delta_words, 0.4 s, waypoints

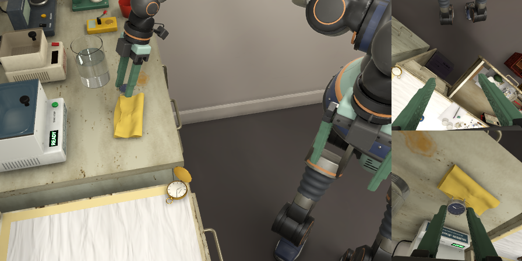R -192 675 726, -32 91 -25, 61 0 -79, 37. L 225 483 334, 0 100 0, 84 0 -55, 80. Camera 751, -1 76 65, 100 1 0

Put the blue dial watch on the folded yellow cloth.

R down 36 near 1 close 36 L right 0
